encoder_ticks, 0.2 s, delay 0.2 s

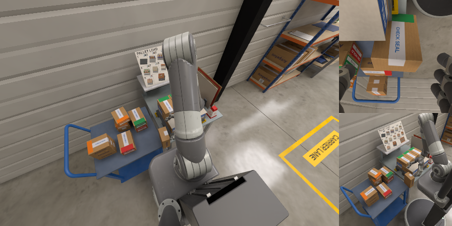R joints 8 40 -30 135 45 68 70, 357 -46 223, 4 61 -79, -100 5 -1, 139, tips 0 -82 176, 30 79 178, 0 80 178, -30 80 178. Torso joints 844. Base. Camera 5 127 1002, 51 -24 -82, -42 -91 0
2141,2501,1708,3589,2559,2822,2840,139,0,-82,176,30,79,178,0,80,178,-30,80,178,844,0,0,2048

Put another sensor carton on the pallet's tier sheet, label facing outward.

2151,2521,1720,3596,2593,2814,2818,138,0,-82,176,30,79,178,0,79,178,-30,80,178,844,0,0,2048
